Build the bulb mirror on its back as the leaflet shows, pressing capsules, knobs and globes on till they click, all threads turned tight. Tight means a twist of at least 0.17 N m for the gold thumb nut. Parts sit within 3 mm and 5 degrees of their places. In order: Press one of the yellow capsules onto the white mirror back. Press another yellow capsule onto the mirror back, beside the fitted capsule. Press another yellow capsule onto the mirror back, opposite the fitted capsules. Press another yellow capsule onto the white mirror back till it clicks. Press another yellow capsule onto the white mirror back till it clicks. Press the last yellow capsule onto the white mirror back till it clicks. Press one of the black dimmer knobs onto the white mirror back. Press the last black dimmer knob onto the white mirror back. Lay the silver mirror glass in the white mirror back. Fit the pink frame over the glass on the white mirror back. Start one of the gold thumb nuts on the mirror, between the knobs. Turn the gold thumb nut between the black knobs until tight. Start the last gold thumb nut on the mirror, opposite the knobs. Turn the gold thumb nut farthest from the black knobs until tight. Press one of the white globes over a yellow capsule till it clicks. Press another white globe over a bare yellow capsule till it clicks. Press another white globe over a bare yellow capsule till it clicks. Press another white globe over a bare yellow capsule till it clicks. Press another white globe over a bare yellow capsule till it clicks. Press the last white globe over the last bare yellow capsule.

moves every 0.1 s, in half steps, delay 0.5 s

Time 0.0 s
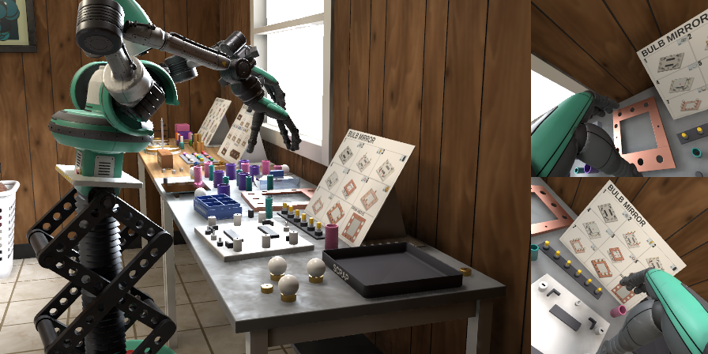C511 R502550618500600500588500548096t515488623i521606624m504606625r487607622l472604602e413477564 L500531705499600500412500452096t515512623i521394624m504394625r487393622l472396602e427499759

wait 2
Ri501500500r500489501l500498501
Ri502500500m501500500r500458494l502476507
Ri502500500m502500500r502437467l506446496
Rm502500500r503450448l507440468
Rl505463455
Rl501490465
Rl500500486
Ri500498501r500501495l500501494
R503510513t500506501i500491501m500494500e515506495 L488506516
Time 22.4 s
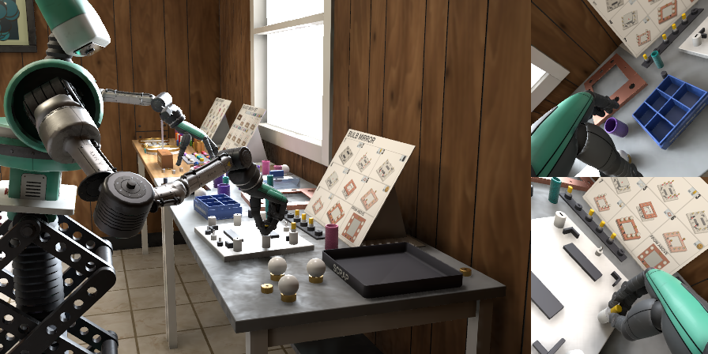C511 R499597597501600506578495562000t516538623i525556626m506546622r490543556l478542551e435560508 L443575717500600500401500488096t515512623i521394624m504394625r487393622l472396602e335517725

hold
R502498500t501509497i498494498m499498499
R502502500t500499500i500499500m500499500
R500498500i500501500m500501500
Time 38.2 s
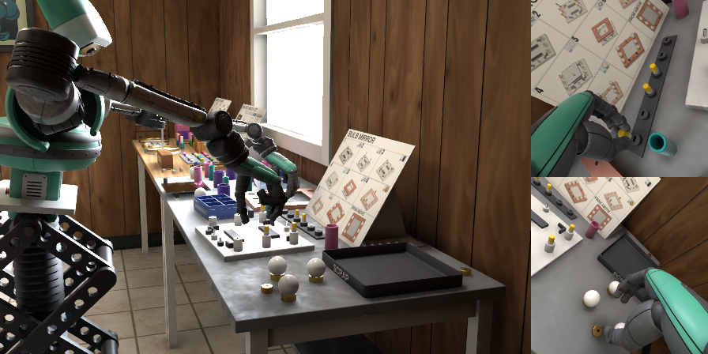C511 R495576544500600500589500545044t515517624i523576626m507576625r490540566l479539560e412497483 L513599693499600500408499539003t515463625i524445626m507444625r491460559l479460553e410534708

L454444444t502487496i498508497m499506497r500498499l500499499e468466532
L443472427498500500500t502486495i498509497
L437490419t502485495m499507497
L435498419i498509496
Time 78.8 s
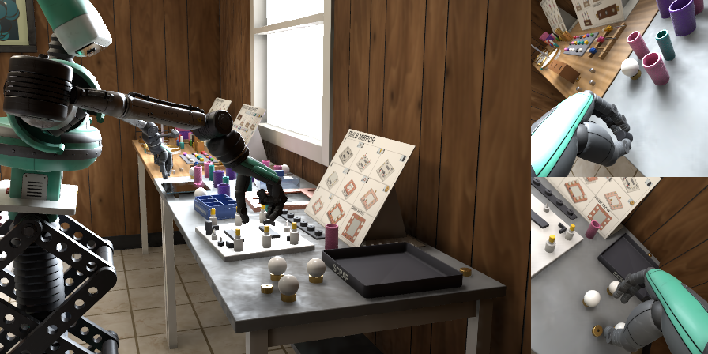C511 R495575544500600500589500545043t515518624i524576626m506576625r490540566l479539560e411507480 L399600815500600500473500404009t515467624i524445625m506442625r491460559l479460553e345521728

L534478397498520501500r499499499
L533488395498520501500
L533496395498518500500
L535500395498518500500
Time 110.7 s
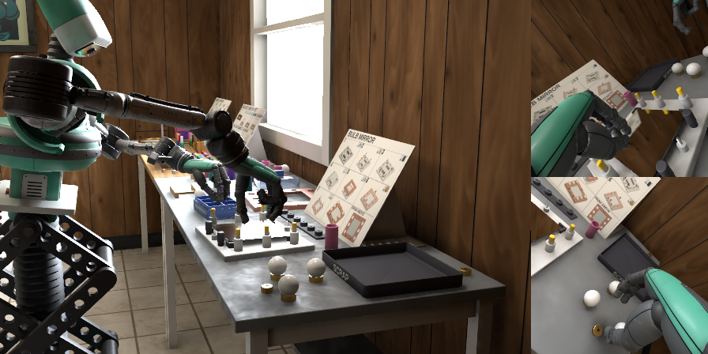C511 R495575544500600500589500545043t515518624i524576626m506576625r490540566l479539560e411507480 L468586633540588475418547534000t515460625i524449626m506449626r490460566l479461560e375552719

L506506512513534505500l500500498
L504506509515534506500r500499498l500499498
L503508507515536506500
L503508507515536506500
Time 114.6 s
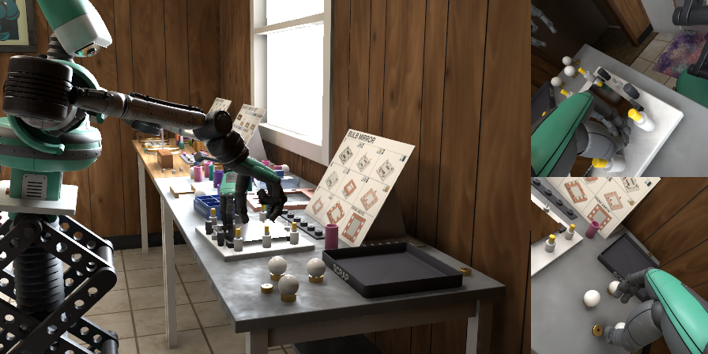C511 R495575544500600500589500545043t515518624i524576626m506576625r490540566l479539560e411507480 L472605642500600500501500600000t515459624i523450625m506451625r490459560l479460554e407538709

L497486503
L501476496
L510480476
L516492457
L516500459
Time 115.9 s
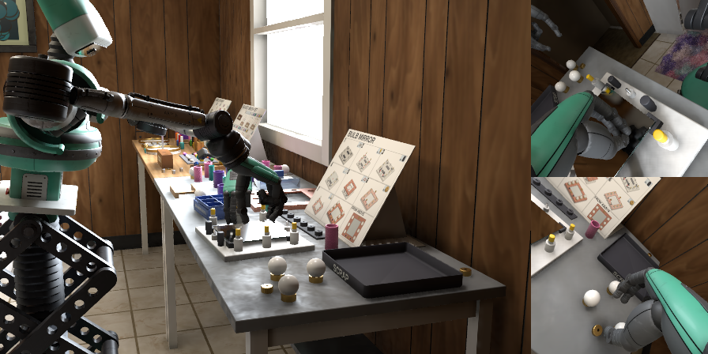C511 R495575544500600500589500545043t515518624i524576626m506576625r490540566l479539560e411507480 L476603634500600500501500600000t515459624i523450625m506451625r490459560l479460554e412538704

L500478500
L500456500
L500448500
L498456501
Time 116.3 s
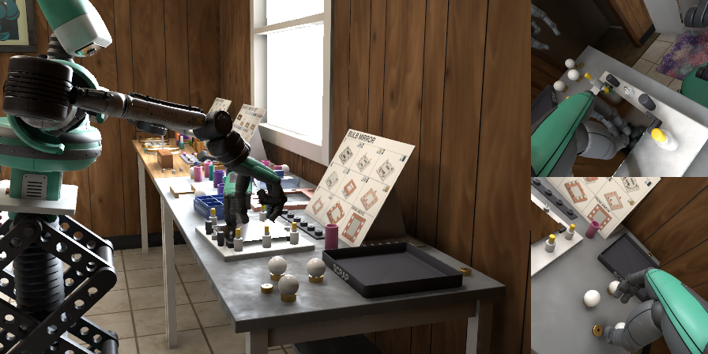C511 R495575544500600500589500545043t515518624i524576626m506576625r490540566l479539560e411507480 L476603634500600500501500600000t515459624i523450625m506451625r490459560l479460554e412538704

L498474500
hold
hold
hold
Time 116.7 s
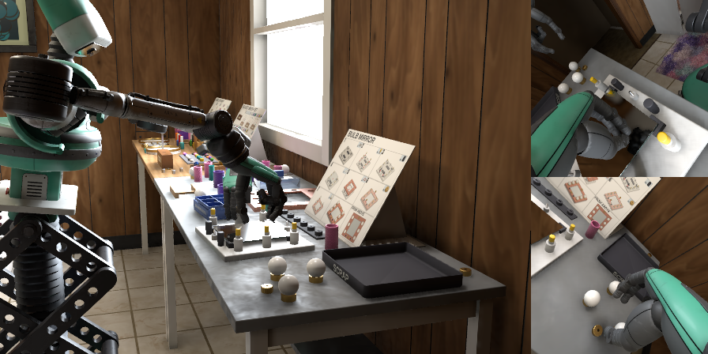C511 R495575544500600500589500545043t515518624i524576626m506576625r490540566l479539560e411507480 L476595634500600500501500600000t515459624i523450625m506451625r490459560l479460554e412535705

L503488515500490500500t500501500i501497501m500497501r500500501l500500501
L505476532500480500500t500519503i502481504m501478504r500500502l500500502
L507470551500472500500t500539502i503461502m501459502l500500503
L508474561500468500500t500542499i500459499m500459499r500500502l500500502e463478536
L511482568498464500500i498473497m499474497r500500502l500500502e458480538
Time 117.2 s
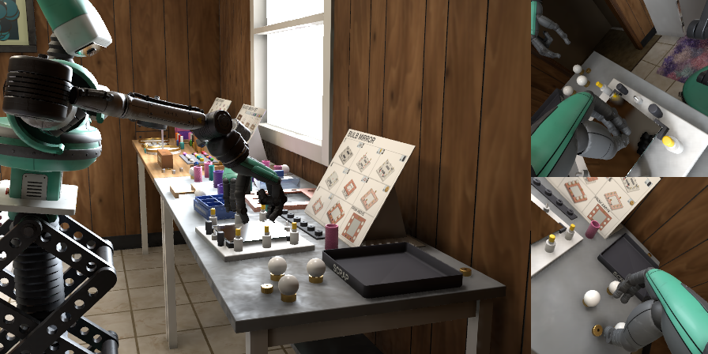C511 R495575544500600500589500545043t515518624i524576626m506576625r490540566l479539560e411507480 L476593634500600500501500600000t515459624i523450625m506451625r490459560l479460554e412534706

L510490572498462500500i498487497m499488497r500500502
L511498575500464500500i499495499r500500502
L511498575500464500500r500500502l500501501
L511500575500464500500m500499500
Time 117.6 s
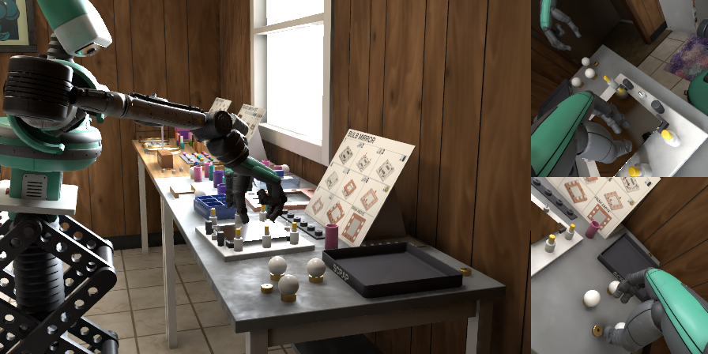C511 R495575544500600500589500545043t515518624i524576626m506576625r490540566l479539560e411507480 L477588642500600500485500599049t515485627i526422629m507420629r490459562l478460557e406531712

L511500576498464500500
L511500576498464500500l501501501e467486519
L511498575500464500500e467486517
L511498575500464500500e470492514
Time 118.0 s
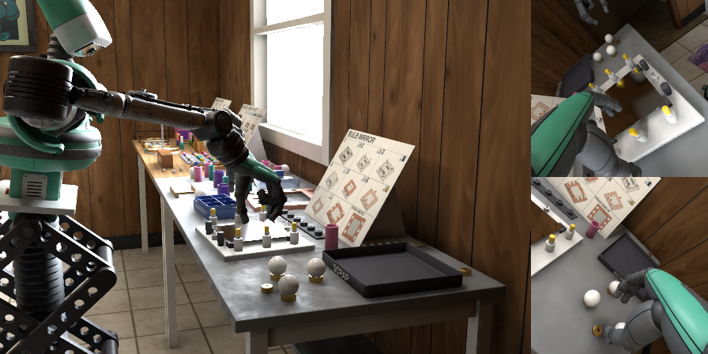C511 R495575544500600500589500545043t515518624i524576626m506576625r490540566l479539560e411507480 L479587657501600499459501591088t515505624i524402626m506402625r490459565l478460558e397529719

L511500575500462500500e473494512
L511500575500462498500e475492511
L511500575500464498500
L511498576500464498500
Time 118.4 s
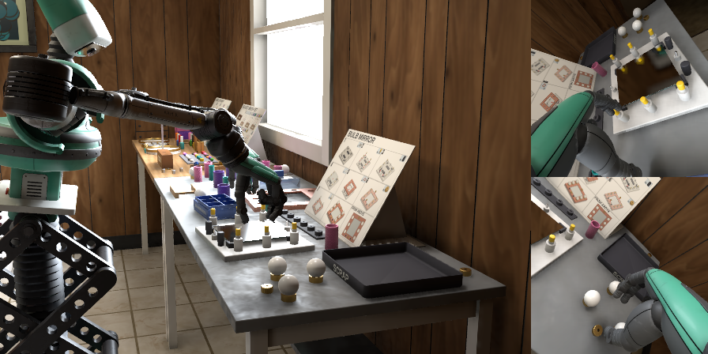C511 R495575544500600500589500545043t515518624i524576626m506576625r490540566l479539560e411507480 L482587674501600498436502577089t515505624i524401626m506401625r490459566l479461560e389527723

L511500575500464500500
L512500573500464500500
L512502573500464498500
L512508573500464498500
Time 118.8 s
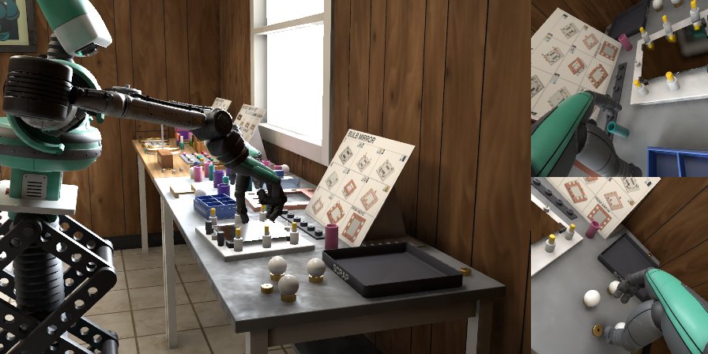C511 R495575544500600500589500545043t515518624i524576626m506576625r490540566l479539560e411507480 L484587690502600499417502556089t515505624i524401626m506401625r490459566l479461560e383526725

L510514570500464498500
L511520566500464498500
L509526566500462500500e509498498
L508532561500464500500
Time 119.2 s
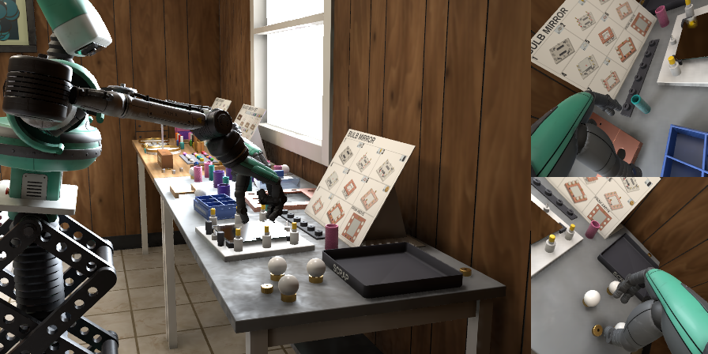C511 R495575544500600500589500545043t515518624i524576626m506576625r490540566l479539560e411507480 L487587706502600499405503532089t515505624i524401626m506401625r490459566l479461560e381525726

L509532558502466499500
L508534547502470499500
L506526534500478498500
L502516519500488500500
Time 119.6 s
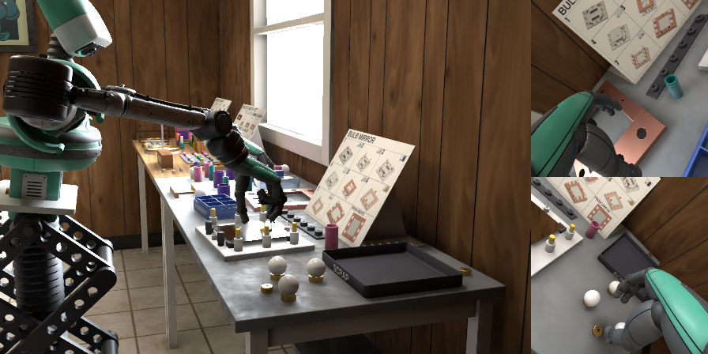C511 R495575544500600500589500545043t515518624i524576626m506576625r490540566l479539560e411507480 L489591721504600500400504505089t515505624i524401626m506401625r490459566l479461560e381526726

hold
hold
hold
hold
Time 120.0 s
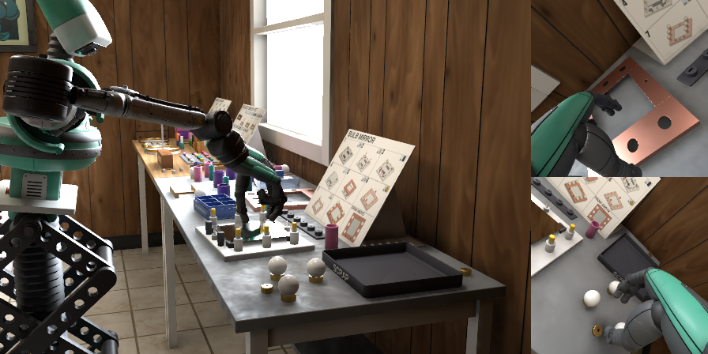C511 R495575544500600500589500545043t515518624i524576626m506576625r490540566l479539560e411507480 L491597733504600501402504481089t515505624i524401626m506401625r490459566l479461560e383527725

L500528502500500498500t500495500i500502499m500503500
L498554501t500493500i500504499m500505500
L498560500t500494500i500504500m500505500
L500548502t500498500m500501500
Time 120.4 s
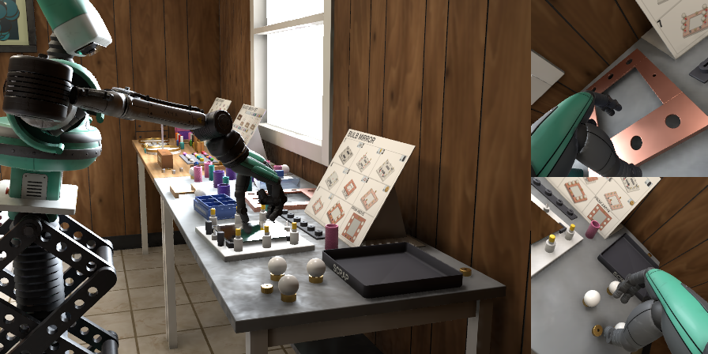C511 R495575544500600500589500545043t515518624i524576626m506576625r490540566l479539560e411507480 L491599734504600501402504478089t515505624i524401626m506401625r490459566l479461560e384528725

L500528500t500494501i500505501m500503500l500500499
Lt500499500i500503500
hold
hold
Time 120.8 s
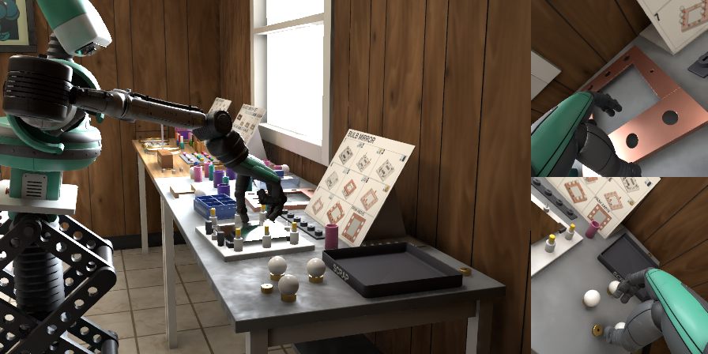C511 R495575544500600500589500545043t515518624i524576626m506576625r490540566l479539560e411507480 L490606734504600501402505478080t515500624i524405625m506405625r490459566l479461560e385531724

Lt500497500i500502500m500503500l500500501
Lt500494500i500505500m500505500
Li500505500m500505500
Lt500494500i500505500m500505500
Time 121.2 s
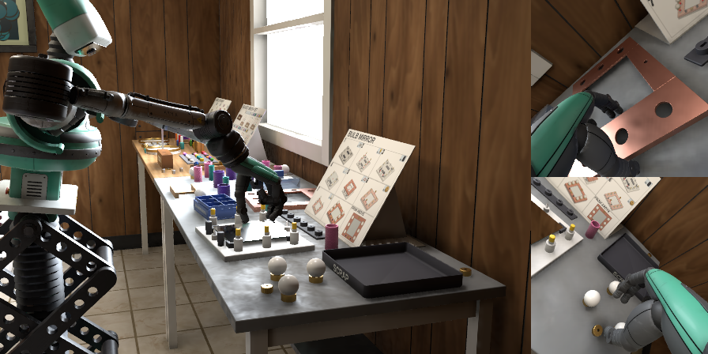C511 R495575544500600500589500545043t515518624i524576626m506576625r490540566l479539560e411507480 L490611734505600501402505478074t515497624i524409626m506408625r490459566l479461559e386532723

Lt500494500i500505500m500505500
Li500501500m500505500
Lt500492500i500503500m500503500l500500499
Lt502474497i499512499m500510498r500500498l500499498
Lt503459491i498520498m499518496r500500497l501500497
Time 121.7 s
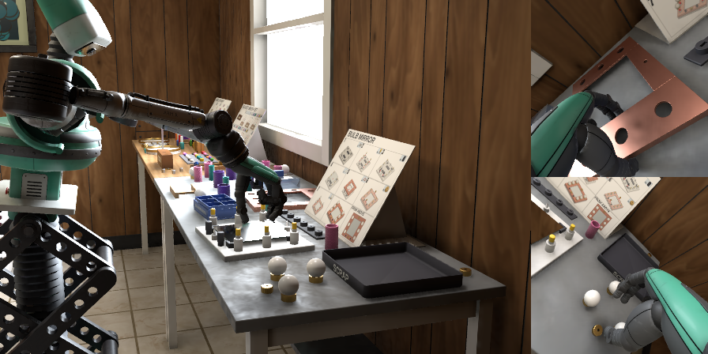C511 R495575544500600500589500545043t515518624i524576626m506576625r490540566l479539560e411507480 L490611734504600501402505478065t515494624i524413625m506413625r490459566l479461560e386532723

Lt504455488i498522497m499521495l501499497
Lt504454487i498524496m499523494r500500497
Li499525496m500523494r500500497l501500498
Ll500500498
Lr500500497l500500498
hold
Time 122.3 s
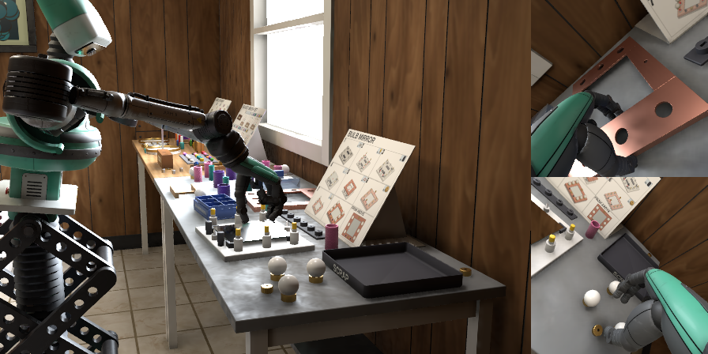C511 R495575544500600500589500545043t515518624i524576626m506576625r490540566l479539560e411507480 L490611734504600501402504478059t515490624i523416625m506416625r490459563l479461557e386532723

Lt505455484i497528494m499516496r499499497l500499498
Lt506458484i497527494m500509500l500499498
Li497521496m500510499l500499498
Lt507461484i498517497m500509497r500499499
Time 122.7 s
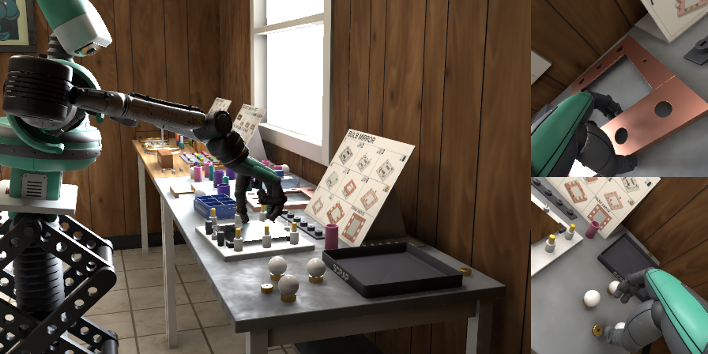C511 R495575544500600500589500545043t515518624i524576626m506576625r490540566l479539560e411507480 L490611734503600501402504478054t515488624i524418625m506420625r491459560l479460555e386532723

hold
hold
L498498501500496498500t508458482i498515497m499504499r500498499l500499499
L494498499500492498500
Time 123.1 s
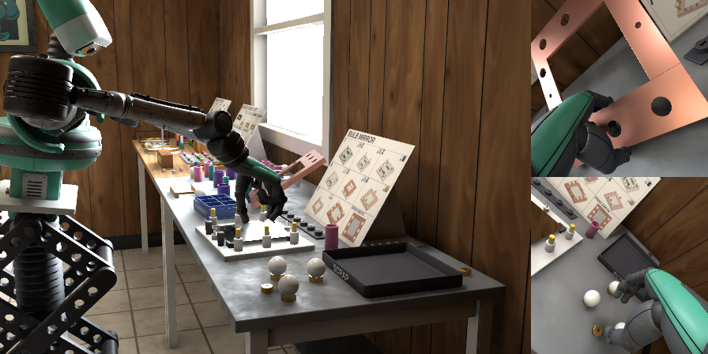C511 R495575544500600500589500545043t515518624i524576626m506576625r490540566l479539560e411507480 L490611734504600501402504478025t513476623i524432622m506439621r490459557l478459552e386533723

L492498498500490498500
L492498498499488498500
L494498499498486500500
L495498497500488500500
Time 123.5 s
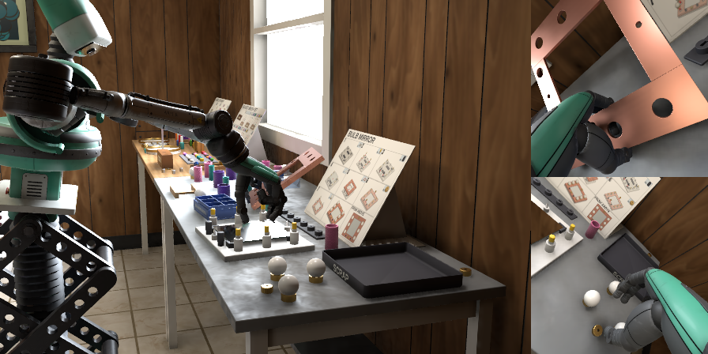C511 R495575544500600500589500545043t515518624i524576626m506576625r490540566l479539560e411507480 L490611734504600501403504478025t513477624i524433623m506442619r490458556l478459551e386532723

L497498497500492498500
hold
hold
hold
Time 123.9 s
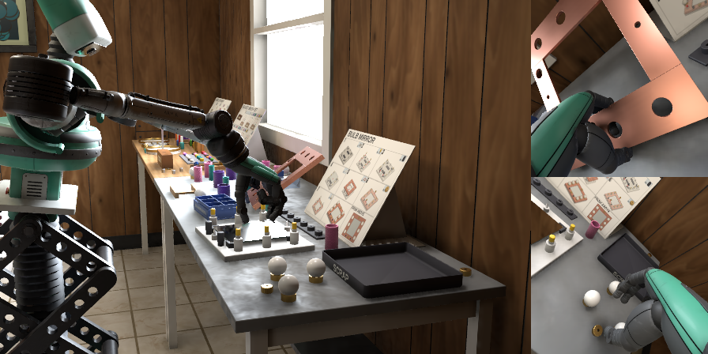C511 R495575544500600500589500545043t515518624i524576626m506576625r490540566l479539560e411507480 L489611734504600501405504470025t513477624i523433623m505441620r490457555l478458551e385532724

hold
hold
L500496500
hold
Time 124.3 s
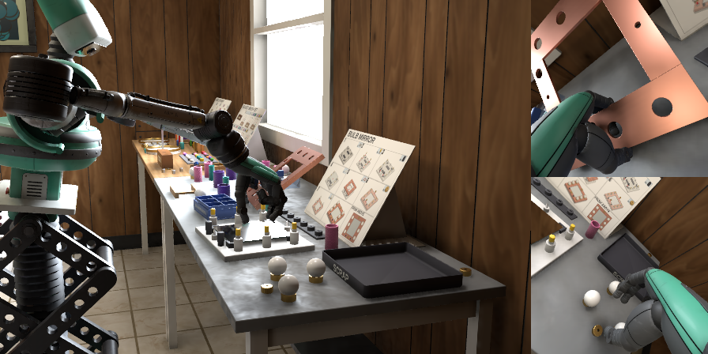C511 R495575544500600500589500545043t515518624i524576626m506576625r490540566l479539560e411507480 L488611734504600502406504465025t513478624i523433623m505441620r490457555l478458551e384532724

Lt509458482i498514498m500505499
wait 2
Lt503477494i499509499m500502499
Lt499500500i500501500m500499500
Lt499501500i500500499
Lt500500499i500499499m500498500
Lt500499499i500499500m500497500
Lt500500499i500498500m500497500
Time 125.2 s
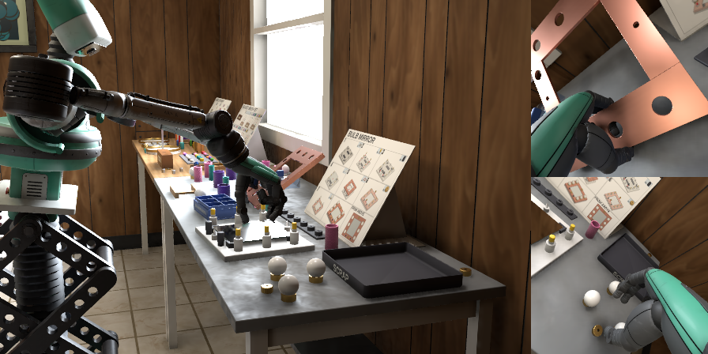C511 R495575544500600500589500545043t515518624i524576626m506576625r490540566l479539560e411507480 L488611734504600502406504465026t515478624i523431624m506442620r490457555l478458551e384532724

Lt501505500i500490502m500488503r500502504l500501503
Lt502509500i500481501m500478504
L500498502t502515500i499477500m500470503r500502509l501502506
Lt502519499i500479499m500467499r500501505l500501503
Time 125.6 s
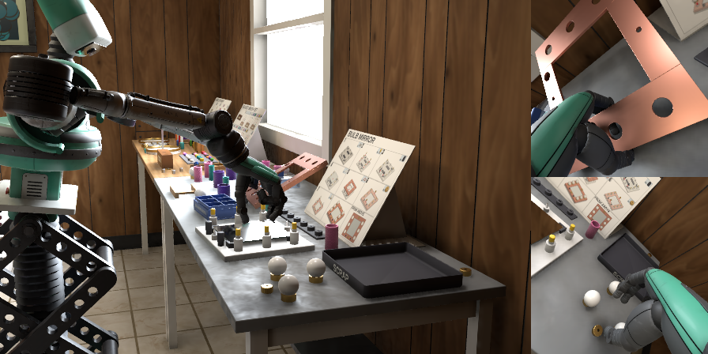C511 R495575544500600500589500545043t515518624i524576626m506576625r490540566l479539560e411507480 L488611734504600502406504465034t514483624i524429623m506440620r490457556l478458551e384532724

Lt501517499i500487500m500471497r500500504l501502503
Lt500506500i500496501m501492500r500500502l501501503
Lt499499501i500502501m500506502
Lt499496501i500505500m500511502
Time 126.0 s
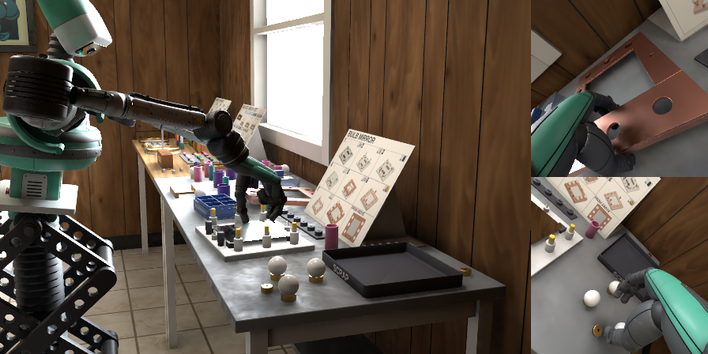C511 R495575544500600500589500545043t515518624i524576626m506576625r490540566l479539560e411507480 L488611734505600502406505465059t515491624i524414625m506420624r490459559l478459553e384532724

Li500504500r500500501l500500501
hold
hold
L502500500
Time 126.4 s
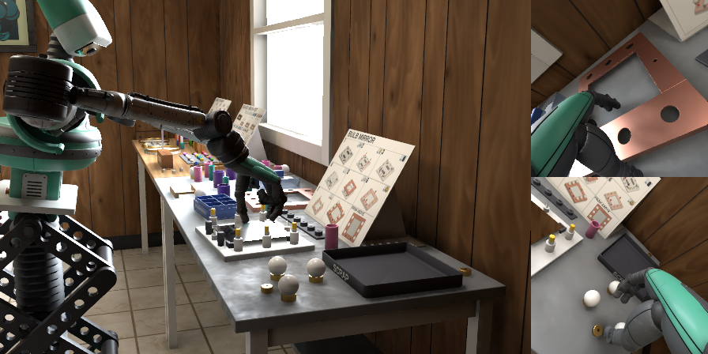C511 R495575544500600500589500545043t515518624i524576626m506576625r490540566l479539560e411507480 L489610734505600502406505465096t515508623i523397625m506393624r490459565l479461558e384532724

L506500501
L506498499
L504498499e508494500
L504498501
L506498501
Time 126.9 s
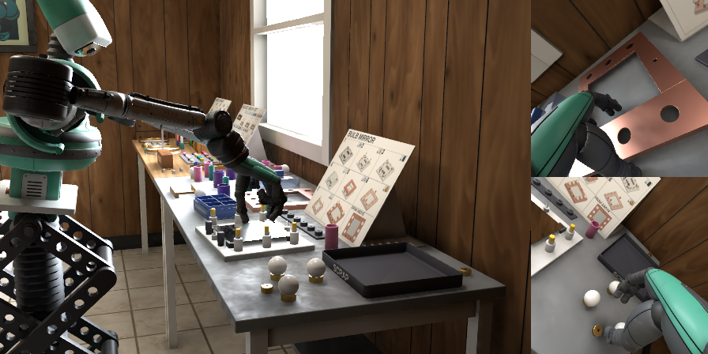C511 R495575544500600500589500545043t515518624i524576626m506576625r490540566l479539560e411507480 L488611734505600502406505465088t515505624i523402625m506401625r490459566l479461559e384532724

L506498501
L506498501
L504500501
L504500501
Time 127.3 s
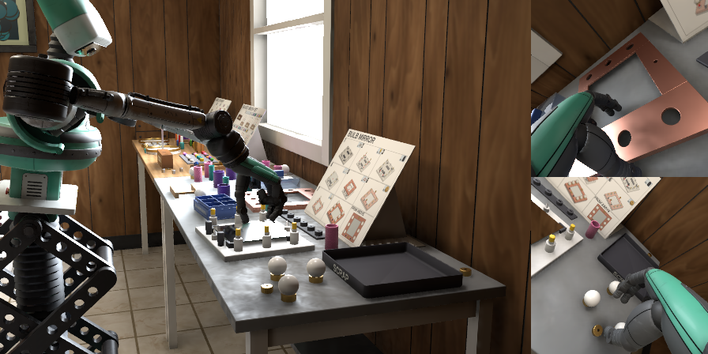C511 R495576544500600500589500545043t515518624i524576626m506576625r490540566l479539560e411507480 L490610734505600502406505465088t515505624i523402625m506401625r490459566l479461559e386532724

L504500501
L506498501
L506498501
L506498501
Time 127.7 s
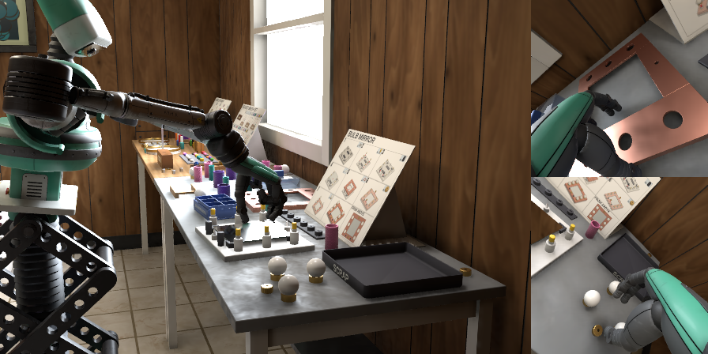C511 R495575544500600500589500545043t515518624i524576626m506576625r490540566l479539560e411507480 L491610734505600502406505465088t515505624i523402625m506401625r490459566l479461559e387532723

L504498501
L504498501t501499500
L506498501
hold
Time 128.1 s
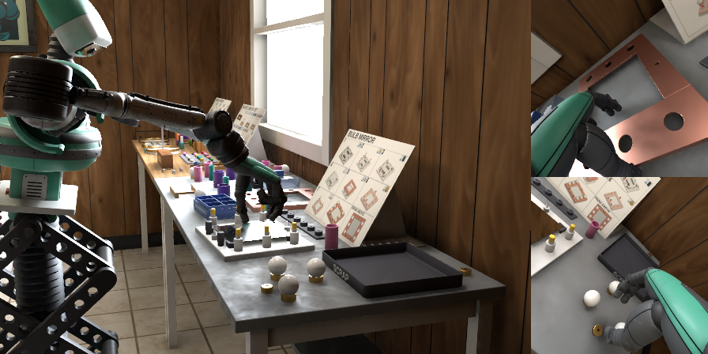C511 R495575544500600500589500545043t515518624i524576626m506576625r490540566l479539560e411507480 L492610735505600502406505465089t515505624i523402625m506401625r490459566l479461559e388532723

Lt500499501
hold
Lt500498501
L500500500
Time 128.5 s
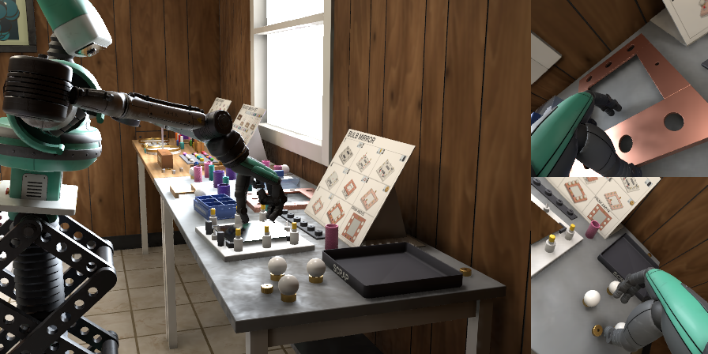C511 R495575544500600500589500545043t515518624i524576626m506576625r490540566l479539560e411507480 L493610735505600502406505465089t515505624i523402625m506401625r490459566l479461559e389532722

Lt500498500
hold
hold
hold
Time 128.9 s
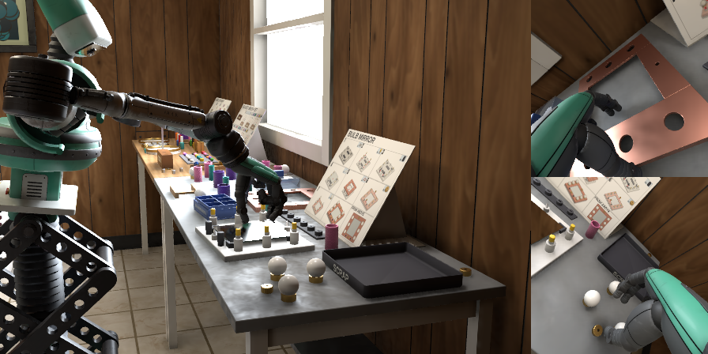C511 R495575544500600500589500545043t515518624i524576626m506576625r490540566l479539560e411507480 L493610735505600502406505465089t515505625i523402625m506401625r490459566l479461559e389532722

L500500500
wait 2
L495500497500506500500t500501500i500505500m500505500
L491500494500512500500
L487500493500514500500i500505500m500505500
L489498495500512500500t500494500i500501500
L493498496500508500500t500479501i500508501m500508500r500500498l500499498
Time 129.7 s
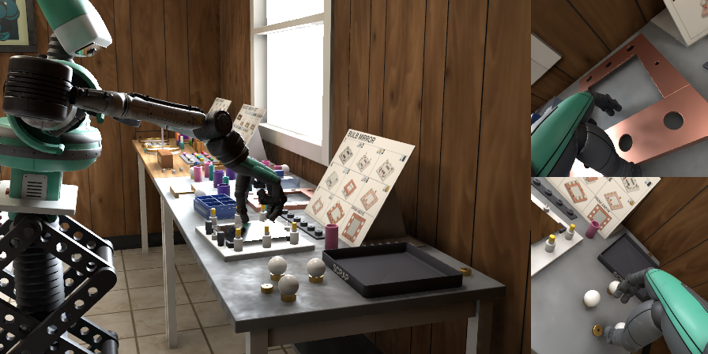C511 R495575544500600500589500545043t515518624i524576626m506576625r490540566l479539560e411507480 L493610735505600502406505465087t515504625i523402625m506401625r490459566l479461559e389532722

Lt500497500i500501500m500502500r500501500l500499500
Lt500499500i500502500m500502500l500500501
Lt500505499i500497499m500497500r500500501
hold
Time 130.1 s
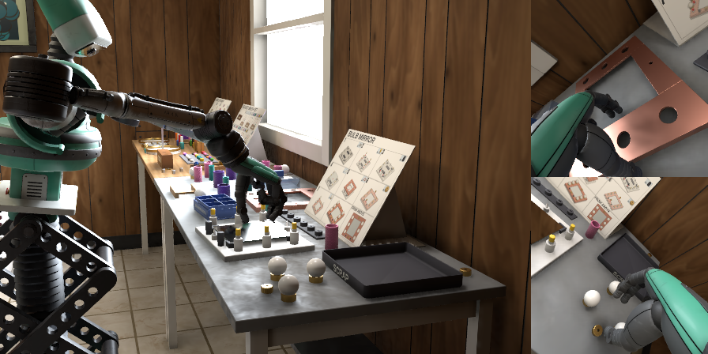C511 R495575544500600500589500545043t515518624i524576626m506576625r490540566l479539560e411507480 L491610734505600501404505473083t515505625i523407625m506407625r490459566l479461559e387532723

L500500500
Lt500499500i500503500m500503500
Lt500493500i500506500m500509500
Lt500490500i500506500m500506500
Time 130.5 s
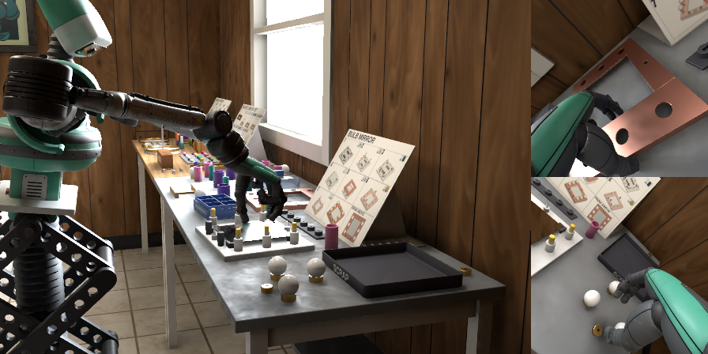C511 R495575544500600500589500545043t515518624i524576626m506576625r490540566l479539560e411507480 L491610733505600501403505475072t515497625i523410625m506409625r490460566l479461560e386532723

Lt500496500i500506500m500505500
Lt500501500i500501500m500501500
Lt501484499i500508500m500509499r500500498l500500498
Lt502466494i499516499m500516497r500500497l501500497
Lt503455488i499522497m500521494
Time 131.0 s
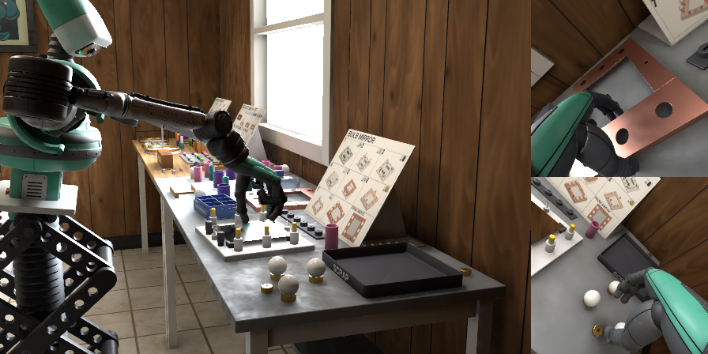C511 R495575544500600500589500545043t515518624i524576626m506576625r490540566l479539560e411507480 L491610733505600501403505475063t515492625i523414625m506414625r490460566l479461560e386532723

Lt503456489r500500497l501499497
Li498523496m499523494r500500497
Lt502462491i498521497m499521495l500500498
Lt502469494i499517498m500517497r500500497l500500498
Lt501477497i499513499m500513498l500500498
Lt501482498i499510500m500510499r500500497l500499498
